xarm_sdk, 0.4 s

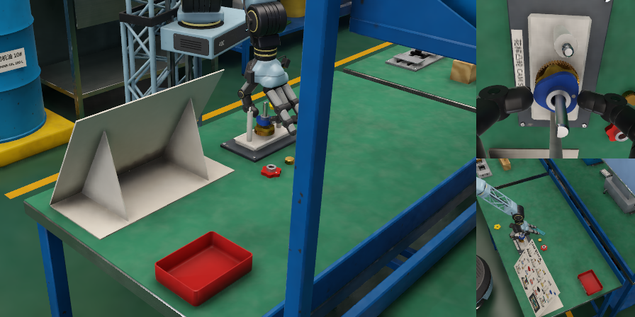R 511 -416 922, 2 0 -100, 96 -27 2, 45, tips 0 -35 158, 30 125 157, 0 33 161, -30 125 157. Base. Camera 1174 -1846 1640, -41 78 -47, 88 47 2
arm.set_servo_cartesian([511.0, -416.2, 922.0, 178.9, -0.5, 74.5])
arm.set_gripper_position(251)
arm.move_thumb(0.0, -35.4, 158.4)
arm.move_index(30.3, 124.9, 156.9)
arm.move_middle(0.0, 32.8, 160.7)
arm.move_ring(-30.3, 124.7, 156.8)
base.move(0.0, 0.0, 0.0)

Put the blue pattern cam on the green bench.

arm.set_servo_cartesian([511.1, -416.3, 920.9, 178.9, -0.5, 74.5])
arm.set_gripper_position(148)
arm.move_thumb(0.0, -31.2, 157.1)
arm.move_index(30.3, 121.7, 160.0)
arm.move_middle(0.0, 22.4, 158.5)
arm.move_ring(-30.3, 118.6, 161.9)
base.move(0.0, -0.1, 0.0)
